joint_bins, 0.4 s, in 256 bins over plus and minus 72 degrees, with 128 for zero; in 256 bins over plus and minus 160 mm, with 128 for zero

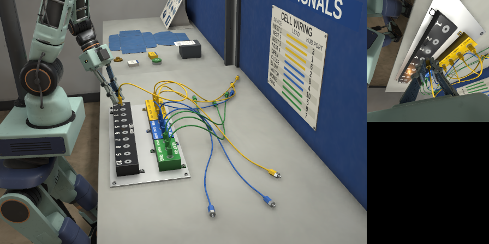R joints -1 20 81 143 -51 66 157, 214 181 112, 41 -32 -86, 61 79 0, 15. Torso joints 356. Base. Camera 414 -1180 687, 2 89 -45, 100 -4 -3

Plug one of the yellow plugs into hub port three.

123 130 123 128 125 128 131 0 128 128 128 128
